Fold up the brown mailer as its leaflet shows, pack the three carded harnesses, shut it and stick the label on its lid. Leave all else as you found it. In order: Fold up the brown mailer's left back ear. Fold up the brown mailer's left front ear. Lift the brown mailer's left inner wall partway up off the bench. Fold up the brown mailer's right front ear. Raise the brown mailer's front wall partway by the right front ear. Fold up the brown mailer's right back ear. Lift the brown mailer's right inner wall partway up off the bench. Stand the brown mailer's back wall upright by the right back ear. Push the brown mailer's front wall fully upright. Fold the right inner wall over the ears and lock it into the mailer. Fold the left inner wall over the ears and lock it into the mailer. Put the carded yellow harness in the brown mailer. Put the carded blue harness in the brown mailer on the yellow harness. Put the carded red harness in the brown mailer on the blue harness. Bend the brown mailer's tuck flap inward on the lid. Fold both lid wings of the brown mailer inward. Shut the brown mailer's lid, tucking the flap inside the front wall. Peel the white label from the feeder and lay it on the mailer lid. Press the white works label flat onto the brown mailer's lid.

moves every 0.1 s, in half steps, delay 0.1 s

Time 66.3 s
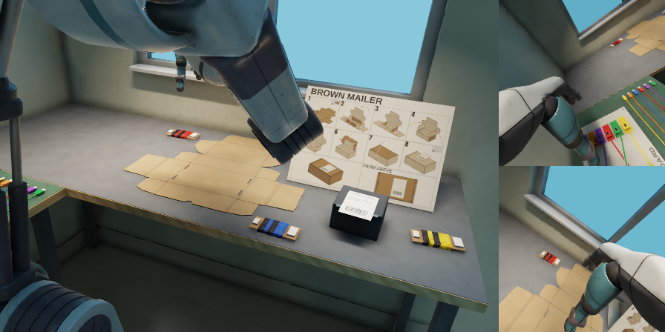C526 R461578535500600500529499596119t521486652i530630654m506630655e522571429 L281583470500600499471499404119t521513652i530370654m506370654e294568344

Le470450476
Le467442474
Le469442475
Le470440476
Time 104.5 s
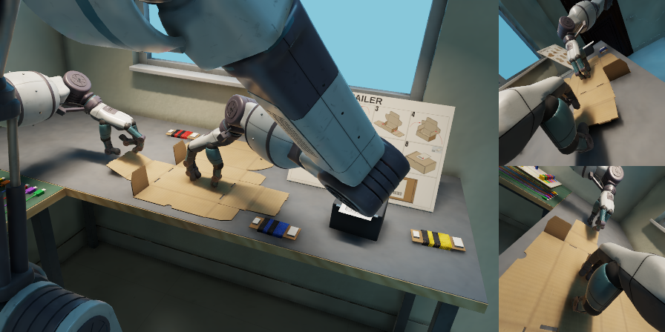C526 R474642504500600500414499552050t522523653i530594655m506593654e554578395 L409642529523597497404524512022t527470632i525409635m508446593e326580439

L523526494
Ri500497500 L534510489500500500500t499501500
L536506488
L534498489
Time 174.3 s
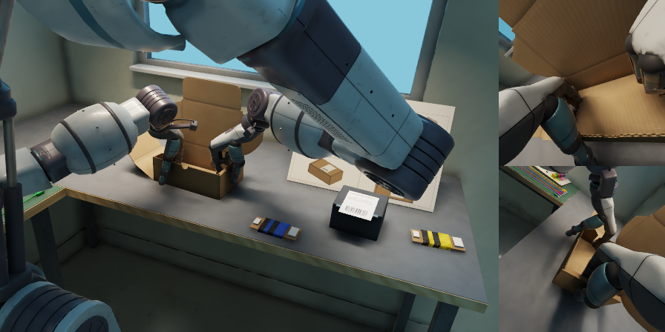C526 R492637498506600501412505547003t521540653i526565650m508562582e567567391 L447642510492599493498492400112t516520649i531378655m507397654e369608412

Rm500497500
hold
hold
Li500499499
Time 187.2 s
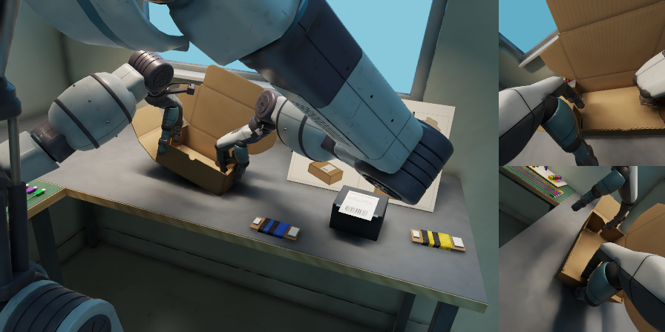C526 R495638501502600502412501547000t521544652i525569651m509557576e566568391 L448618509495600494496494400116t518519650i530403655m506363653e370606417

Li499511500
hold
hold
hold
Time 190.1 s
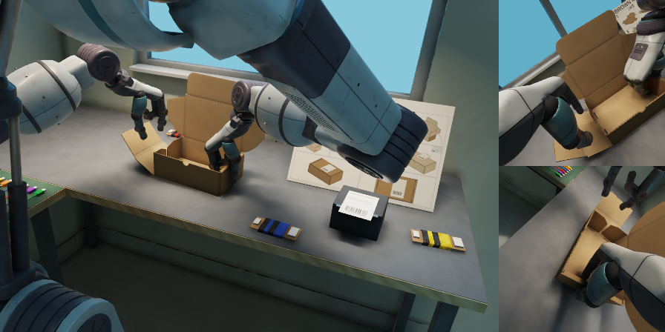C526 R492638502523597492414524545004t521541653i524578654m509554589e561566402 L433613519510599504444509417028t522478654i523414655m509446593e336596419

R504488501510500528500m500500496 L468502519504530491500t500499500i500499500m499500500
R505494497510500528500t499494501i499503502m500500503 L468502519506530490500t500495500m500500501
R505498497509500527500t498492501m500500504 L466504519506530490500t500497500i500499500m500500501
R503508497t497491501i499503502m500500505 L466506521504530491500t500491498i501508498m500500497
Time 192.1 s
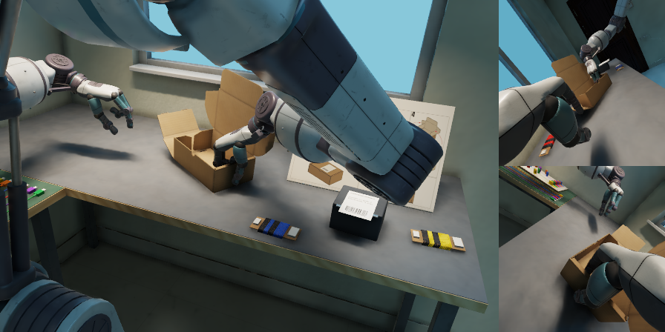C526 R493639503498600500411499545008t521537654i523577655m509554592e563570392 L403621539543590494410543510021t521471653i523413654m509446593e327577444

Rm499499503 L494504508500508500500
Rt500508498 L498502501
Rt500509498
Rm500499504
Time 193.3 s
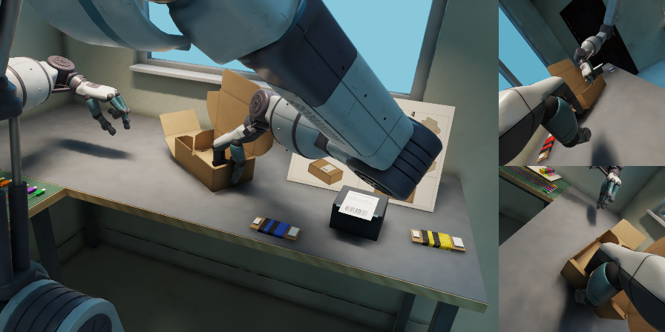C526 R493639503506600495417507555007t522539653i523579655m508554593e564568395 L400622541543590491412544518021t521471653i523413654m509446593e330576448

R497496503488526485500t500502499
R500494506489526482500t500501500
R497496505489526482500t499500500
R497496505489526482500
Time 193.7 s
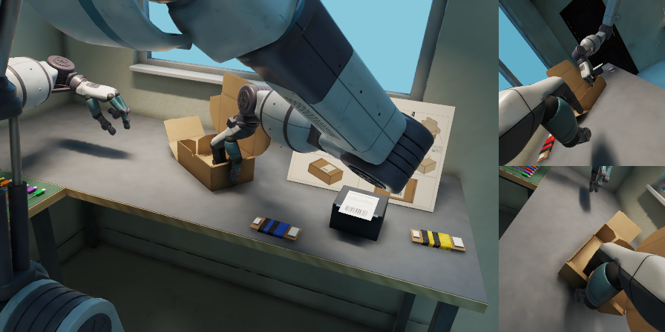C526 R493639503515598485429521567006t523540652i524580655m508554596e561568399 L400622541543590491412544518021t521471653i523413654m509446593e330576448

R499496504490526484500t499497501m500500499
R499498502493516489500m500500498
Rt500497501
R499502498499500498500m500500498
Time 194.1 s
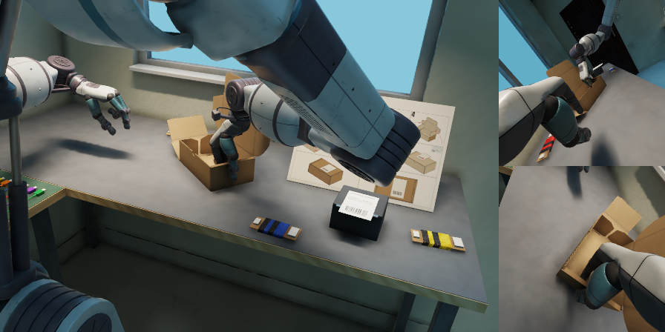C526 R493637504521595475444532576008t522538653i524580655m508554595e558568403 L400622541543590491412544518021t521471653i523413654m509446593e330576448

Rt500499500m500501498
hold
R500502500t500504500i500496500
Rt500505500i500494500
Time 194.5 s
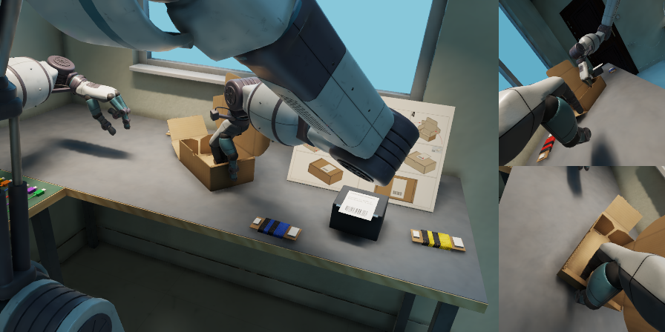C526 R493638504522594475444533576010t521537653i524580655m508554593e558568404 L400622541543590491412544518021t521471653i523413654m509446593e330576448

Rt500505500i501494500
Rt500505500i501494500
Rt500499500i501494500
Rt500503499i500495498
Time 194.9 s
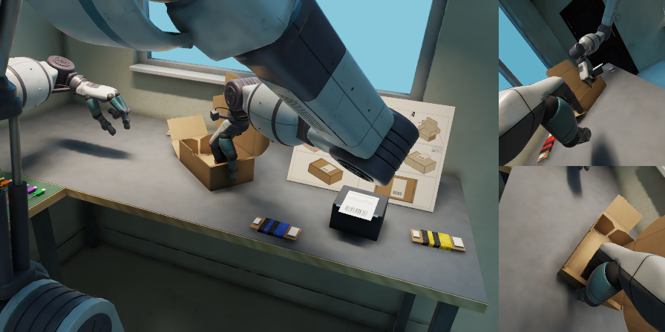C526 R493638504522594475444533576002t522542653i524573656m508555593e558568404 L400622541543590491412544518021t521471653i523413654m509446593e330576448

Rt501512496i502487495m500500497
Rt502522493i503481492m500499496
Rt502523492i504479492
Rm500500496
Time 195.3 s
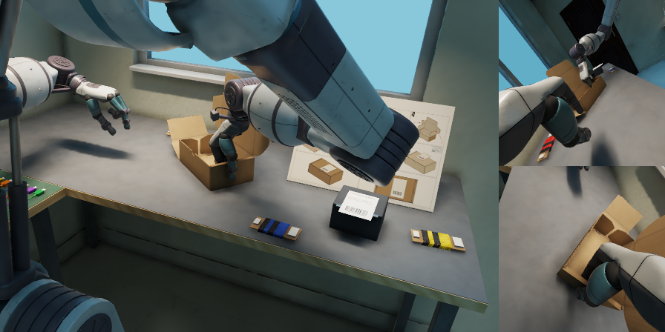C526 R493638504522594475444533576000t522544653i524570654m508554590e558568403 L400622541543590491412544518021t521471653i523413654m509446593e330576448

Ri504479491m500500496
Rm500500496
Rm500500496
hold
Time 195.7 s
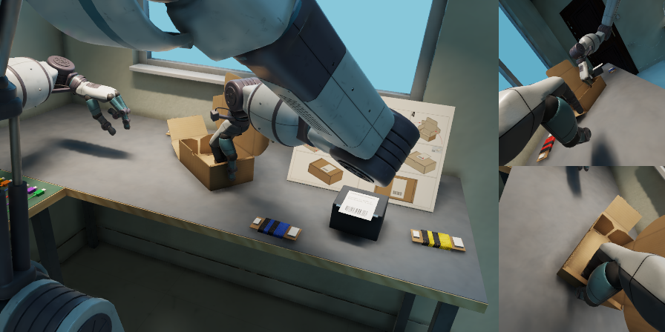C526 R493638504522595476444532576000t522544653i525570654m508554585e558568403 L400622541543590491412544518021t521471653i523413654m509446593e330576448

Rm500500496
hold
R500500500500498500500m501500496
R501500498500492500500
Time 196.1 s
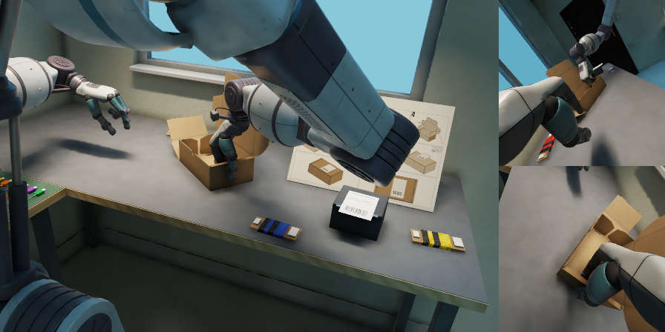C526 R493638504522595476444532576000t522544653i525570654m508555581e558568403 L400622541543590491412544518021t521471653i523413654m509446593e330576448

R500500494498486499500m500501498
R502500491498478499500
R502500491500472500500
R503500489500466500500
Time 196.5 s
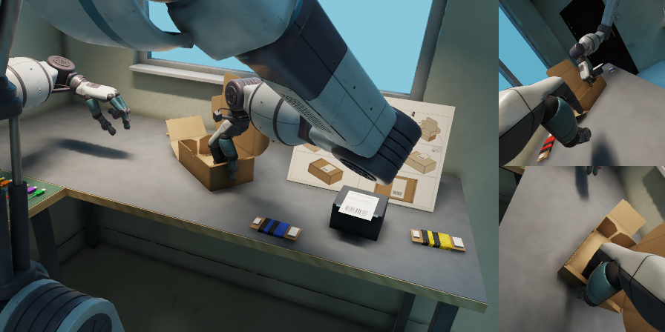C526 R493638503524595478436532570000t523544653i525571654m509556579e559567403 L400622541543590491412544518021t521471653i523413654m509446593e330576448

R503500487498462501500
R501500489498462499500
R503500489499462498500
R503500487500464500500
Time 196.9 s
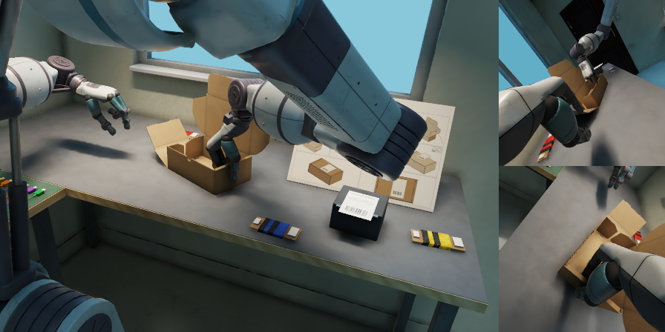C526 R494637501529595486421532552000t523544653i525570654m509556579e561565403 L400622541543590491412544518021t521471653i523413654m509446593e330576448

R503502487498464501500
R503500489498466501500
R504500491499468498500
R504500491499474498500
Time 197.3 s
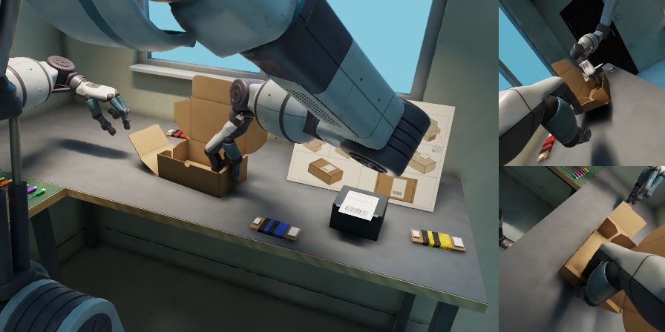C526 R494637499531595494410532531000t523544653i525570654m509556579e562563404 L400622541543590491412544518021t521471653i523413654m509446593e330576448

R502502493498482499500
hold
hold
hold
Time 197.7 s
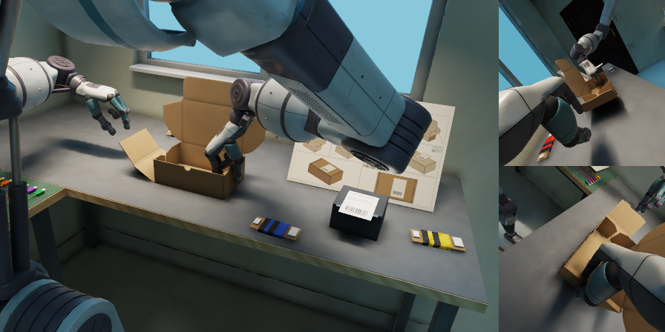C526 R495638498532595497408532522000t523544653i525570654m509556579e562562404 L400622541543590491412544518021t521471653i523413654m509446593e330576448

hold
hold
R499498496
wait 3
Rt500515495i502485494 L499500490
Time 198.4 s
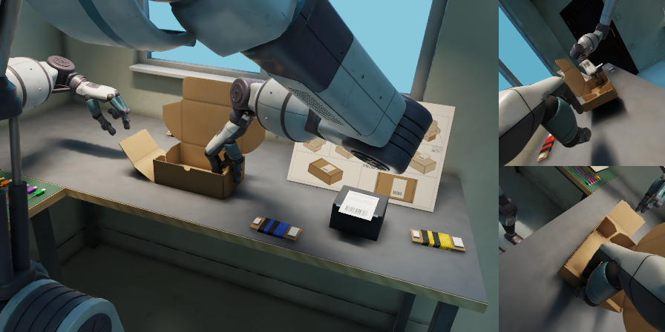C526 R495637497532595496408532522000t523544653i525570654m509556579e563562404 L400622541543590491412544518021t521471653i523413654m509446593e330576448

Rt500504499i500496499 L501502479500498500500
Rt500499500i500501500 L501502471500496500500
R499498498 L501500471502496499500
L501500471502496499500
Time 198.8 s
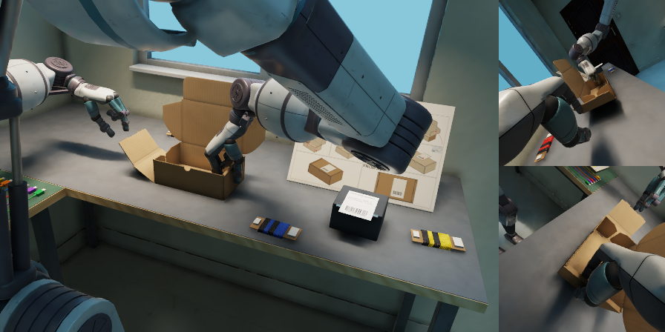C526 R495638497532595496408532522001t523542653i525572655m509556579e563562404 L401622537543590492412544516021t521471653i523413654m509446593e328577445

Rt500500499i500501500 L502504470500496500500
Rt500497500i500503500 L502504470498496499500
Rt499492500i499509500m500500502 L500502475499496498500
Rt499489500i498512499m500499509 L500500484
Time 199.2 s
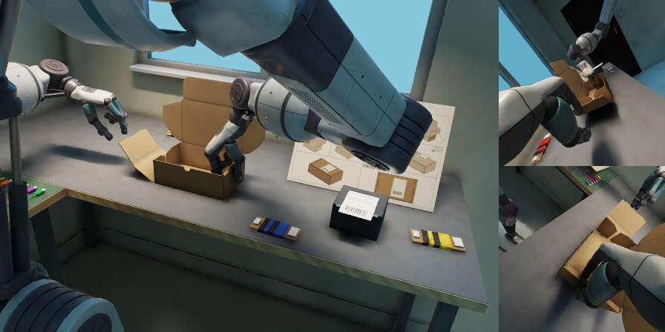C526 R495637497532595496408532522004t523541653i525575655m509556579e563562404 L401623531544590493411544514021t521471653i523413654m509446593e324579438

R498496501t499493500i498508500m500498509
R498478501t499498500i499503500m500499509e508486506
R499456502m500500506 L500502500
R499444502501506504500m500500503
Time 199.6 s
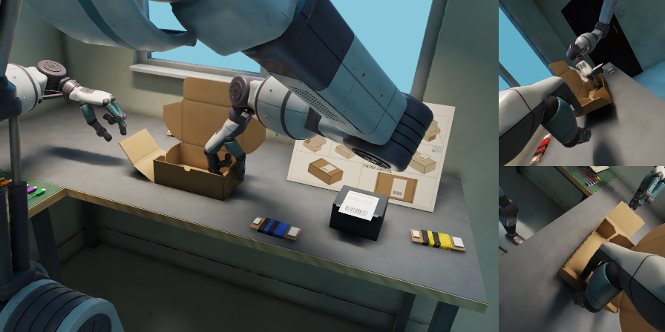C526 R495635497533594496408533522016t522533653i523584655m509554589e563562405 L401623530544590494411544513021t521471653i523413654m509446593e322580436

R499446502502514508500m500501503
R498458501501526512500
R500468500502534514500
R498478501502536516500
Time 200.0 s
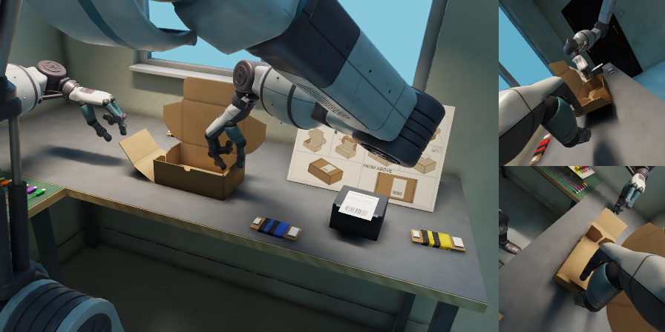C526 R494625497526596494410527533016t521533653i523584655m509555593e566559403 L401623530544589494412545513021t521471653i523413654m509446593e322580436

R499480502505536517500
R495484503504538515500
R491486505506538515500
R483492507507538513500
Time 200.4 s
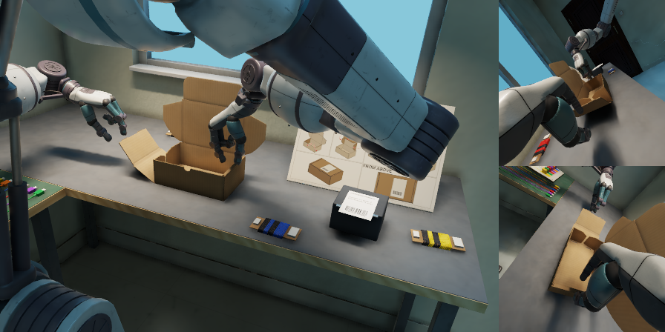C526 R493621498514599491419516556016t521533653i523584655m509555593e569561397 L401623530544590494411545513021t521471653i523413654m509446593e322580436

R484496508511538511500
R479500508511538510500
R479500508511538510500
R480500510513540509500
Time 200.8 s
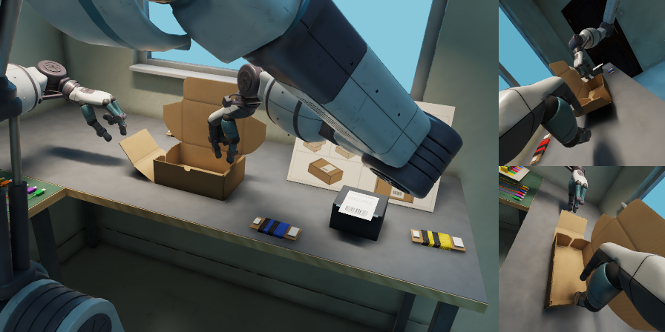C526 R488620500504600495436507576016t521533653i523584655m509555593e569565390 L401623530544590494411545513021t521471653i523413654m509446593e322580436

R482504509513540509500
R482510509510540508500
R484516508510538506500
R487528507507540502500
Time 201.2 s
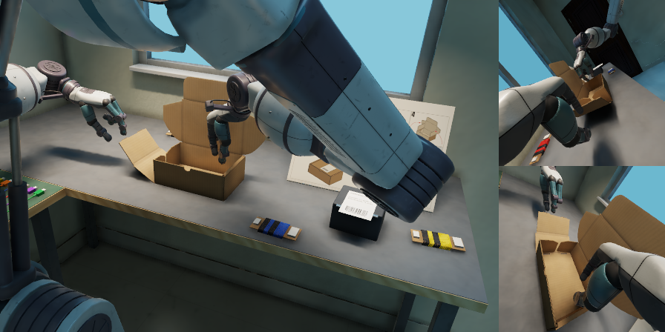C526 R485621502497600502459497591016t521533653i523584655m509555593e565572385 L401623530544590494411545513021t521471653i523413654m509446593e322580436

R493538506506540500500
R495546505504542499500e453550477
R497552505504538499500
R497560503502526499500
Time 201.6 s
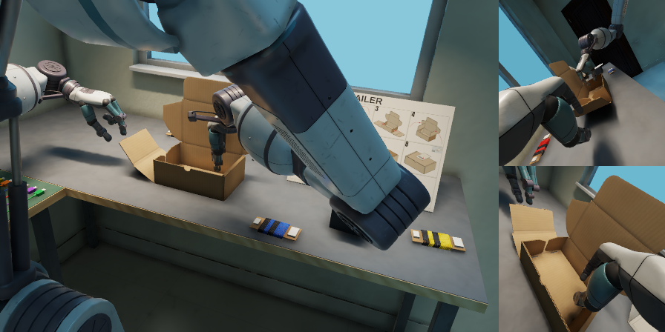C526 R483629503497600506486494599016t521533653i523584655m509555593e557582380 L401623530544590494411545513021t521471653i523413654m509446593e322580436

R498570499501512498500
R498562501501504498500
R498552501
R498542501
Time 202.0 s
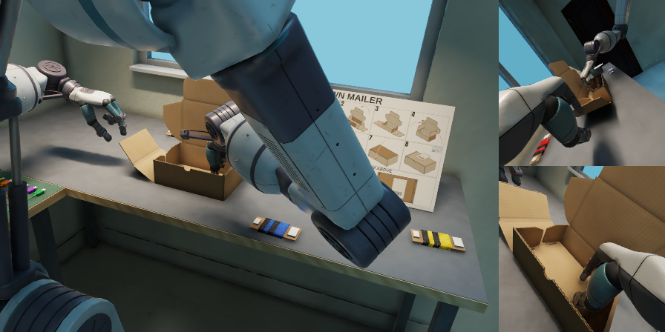C526 R483641504498600507494493600016t521533653i523584655m509555593e550588377 L401623530544590494411545513021t521471653i523413654m509446593e322580436

R499540498
R501542496t500500501
R501542498
hold
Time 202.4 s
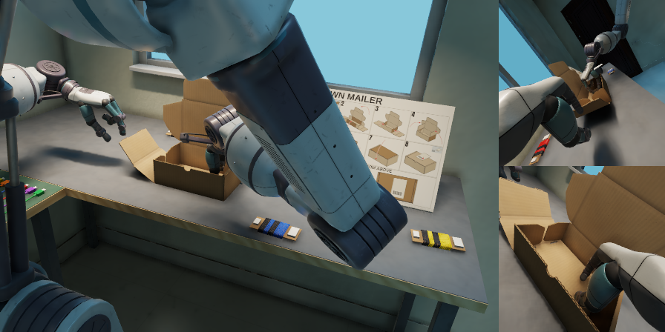C526 R482642503497600506494494600013t520535652i523584655m509555593e549589377 L401623529544590494411545513021t521471653i523413654m509446593e323580436

Rt502496502
R502540501
Rt503495503
hold
Rt503494503 L501496512
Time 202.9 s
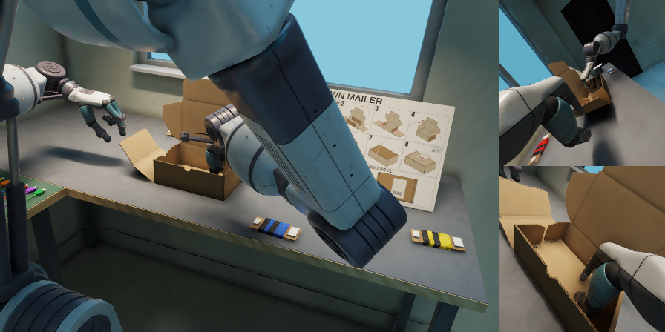C526 R482642503497600505494495600013t520535652i523584655m509555593e549589378 L401623529544590494411545513021t521471653i523413654m509446593e323580436

L502494514
Rt504493502
hold
Rt504493502
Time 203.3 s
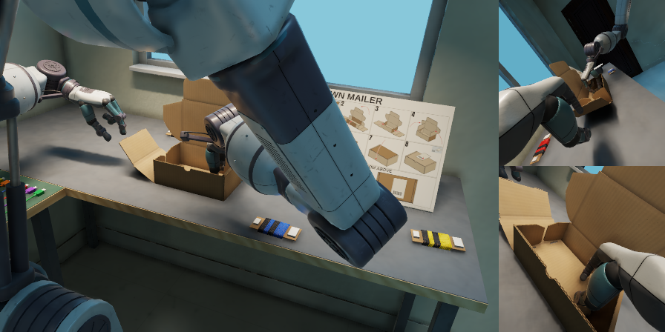C526 R482642504497600505494495600014t520535653i523584655m509555593e549589378 L401622530544590494411545513021t521471653i523413654m509446593e323580437

Rt504493502
Rt504492502
L510518506499500498500
L521546503498500494500
Rt504492502 L538552496498502494500
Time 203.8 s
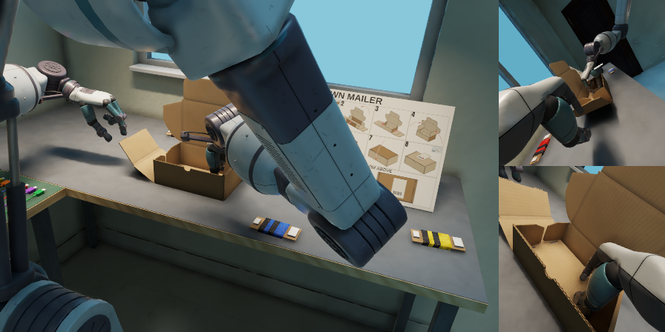C526 R483642504497600505494495600015t521534653i523584655m509555593e549589378 L402624530545589494412545513021t521471653i523413654m509446593e323580437

L553530490499502496500
L565502487499504498500
Rt504492502 L568492482499504498500
Rt504492502 L568490482499504496500e516510500
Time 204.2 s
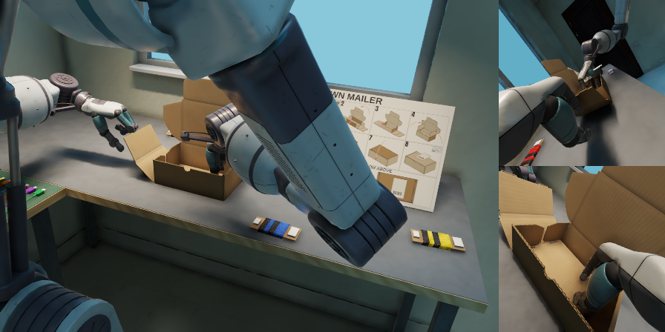C526 R483642504497600505494495600015t521534653i523584655m509555593e549589378 L412629527547588492414548515021t521471653i523413654m509446593e329584436

L565492481498504494500
L566494483498506492500
Rt504491502 L564494483498508492500
L560496486498508494500
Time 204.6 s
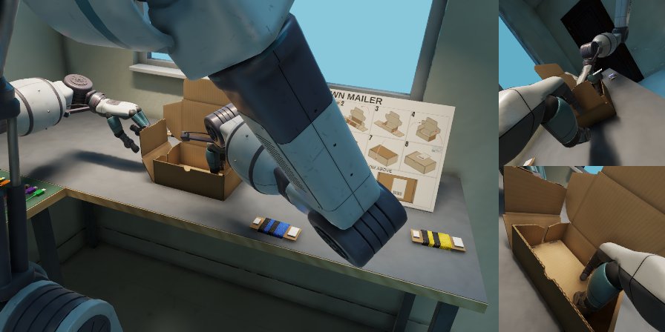C526 R483642504497600505494495600015t521533653i523584655m509555593e549589378 L425627522550586490416551517021t521471653i523413654m509446593e334587436

L557498487499508496500
L555500488499508498500
L557502487501510502500
L559508487503510510500i499498501
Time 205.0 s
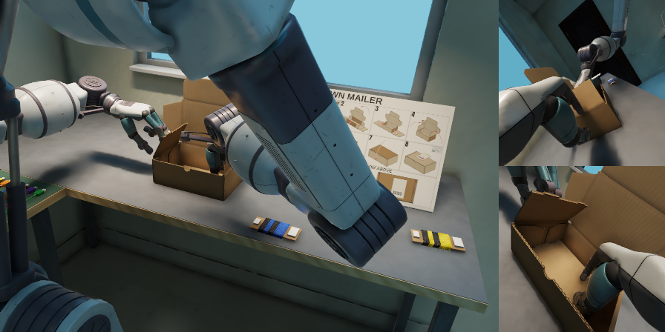C526 R483642504497600505494495600016t521533653i523584655m509555593e549589378 L436626519552585487418553522019t521471653i523418653m509446593e340589437

L559518482506508521500i498491502
L552524484508504531500i498488503
L532520496510500537500i499494501
L516518504512500536500
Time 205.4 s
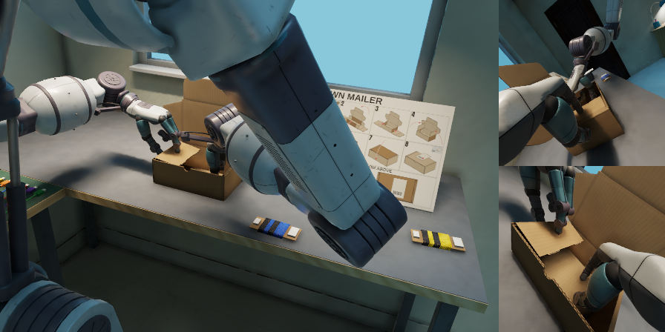C526 R483642504497600505494495600015t522533653i523584655m509555593e549589378 L445628515537592488412539528022t521471653i522411655m509446593e344588440

L510520506512500536500
L509522504512500536500i499500500
L511522503512500538500i500501500
L513522503512500538500
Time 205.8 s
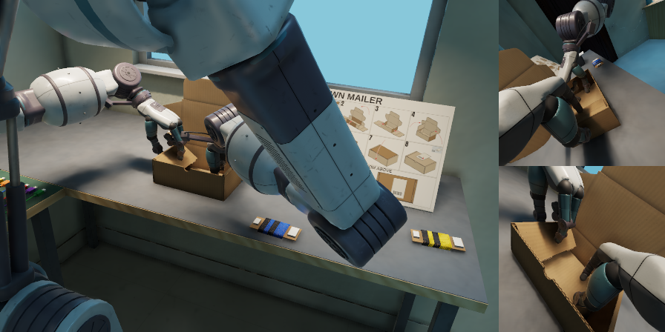C526 R483642504497600505494494600016t522533653i523584655m509555593e549589378 L446632515513599496406514530023t521471653i522410655m509446593e344585446

L511522503512500538500i500502500
L507516502510500528500i500503500
L503510503
hold
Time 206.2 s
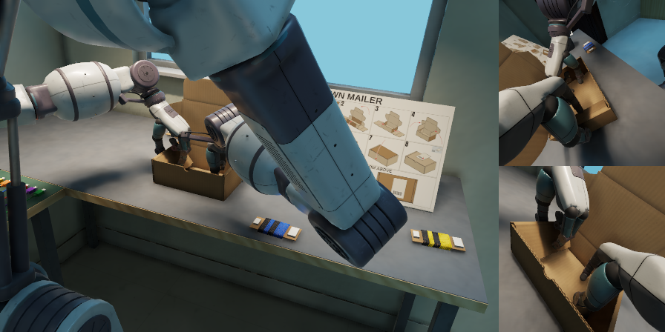C526 R483642504497600505494494600016t522533653i523584655m509555593e549589378 L447635516491600504405490530022t521471653i522412655m509446593e347582451

Li500502499
hold
Rt503491502 L501506504501500504500t500499500i500503499
L502510501507500517500t500496500i500501500
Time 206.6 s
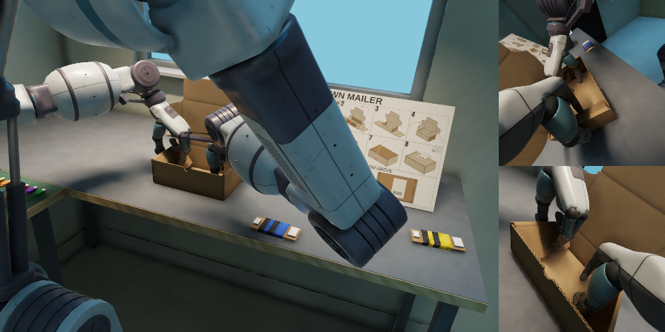C526 R483642504497600505494494600016t522533653i523584655m509555593e549589378 L447635516491600504405490530022t521471653i522412655m509446593e347582451

L504516501514500527500
L504520501516502535500t500496500
L500522500516502535500t501495499i501507499m500500499
L501516504512502530500m500500497
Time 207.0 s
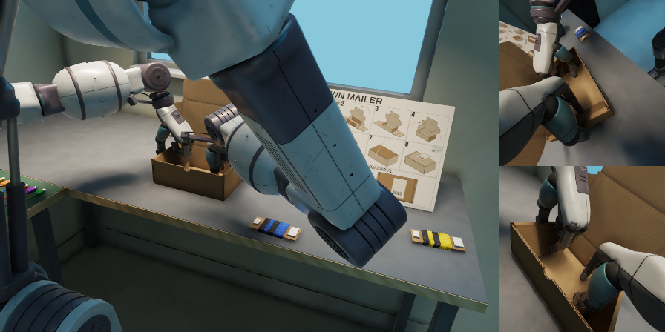C526 R483642504497600506494494600016t522533653i523584655m509555593e549589378 L447637516473595513409470529019t521468653i522413655m509446593e350580454

L499512502508500523500t501494499i501508499
L497508505506500513500t501493499i501506499m500500497
L495506505t500492499i501507499m500500497
Rt502492502 L493506506t500492498i501509498m500500497
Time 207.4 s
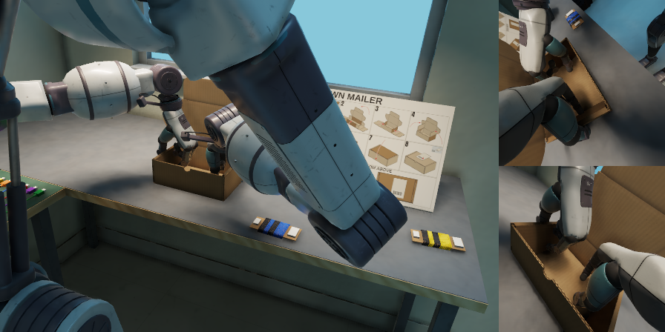C526 R483642504497600505494494600016t522533653i523584655m509555593e549589378 L446638516461590519414457527015t522466653i523416654m509446589e353579457

L493508506t500492498i501510498
L493508506t501492498i502512497m500500498
hold
Lt501492498i502513497m500500498
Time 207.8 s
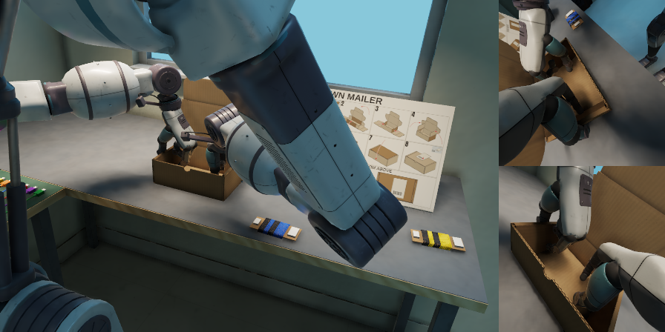C526 R483642504497600506494494600016t522533653i523584655m509555593e549589378 L446638516462590518414458527012t522464652i523416654m509446586e353579457

Lt501491498i502514497
Rt502492502
Lt500490498i502515496m500500499
Rt502493502 Lt500490498i502515496
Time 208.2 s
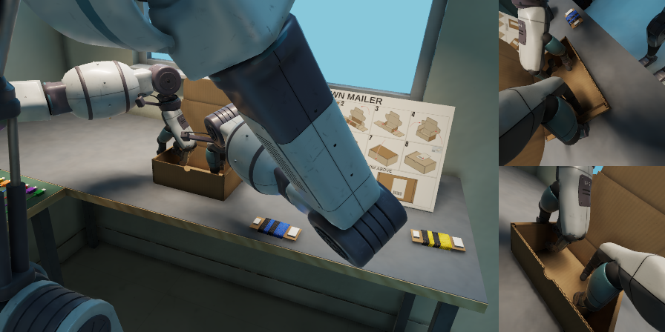C526 R483642504497600505494494600016t521533653i523584655m509555593e549589378 L445638516461590519414457527008t522461651i523419654m509446585e353579457

Lt500489498i502515496
Lt501488497i502515496m500499499
Rt503493502 Lt501487497i502515496
Lt502486496i503515495m500500499
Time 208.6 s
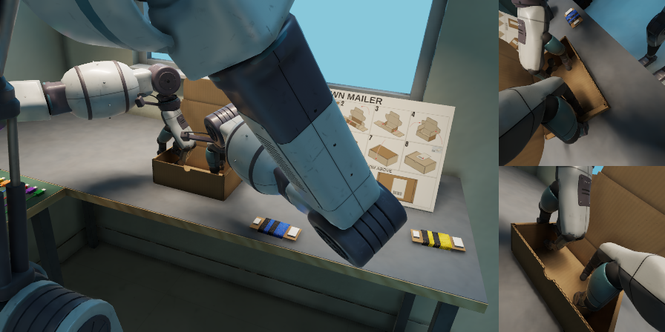C526 R483642504497600505494494600016t521533653i523584655m509555593e549589378 L445638516461590519414457527002t522458651i524425653m509445584e352579457

Lt502485496i502514496m500500499
Lt502484495i502513495
L503506503497500495500t502483495i502514495m500500498
L502502506489500482500t503481494i503516494
